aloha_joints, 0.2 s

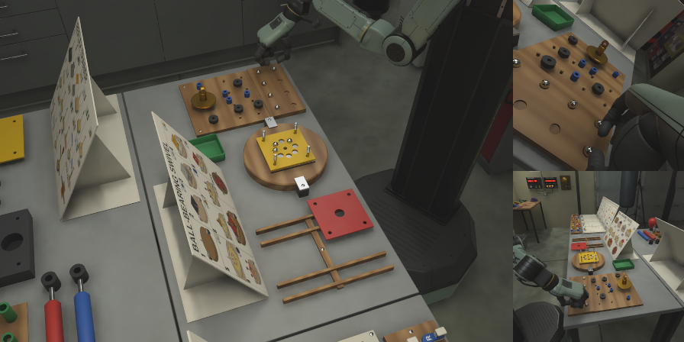R joints 89 14 91 31 -84 -56, 208 -519 27, 0 0 -100, 87 -50 0, 10, tips 22 36 129, 24 78 131, 8 53 89, -13 48 80. Torso joints 710. Base. Camera 1275 382 1071, -49 -45 -75, -67 75 -2
[1.546, 0.245, 1.582, 0.541, -1.471, -0.976, 0.09, 0.022, 0.036, 0.129, 0.024, 0.078, 0.131, 0.008, 0.053, 0.089, -0.013, 0.048, 0.080, 0.710, 0.000, 0.000, 0.000]

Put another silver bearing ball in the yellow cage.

[1.546, 0.243, 1.575, 0.541, -1.463, -0.980, 0.09, 0.022, 0.036, 0.129, 0.024, 0.078, 0.131, 0.008, 0.053, 0.089, -0.013, 0.048, 0.080, 0.710, 0.000, 0.000, 0.000]
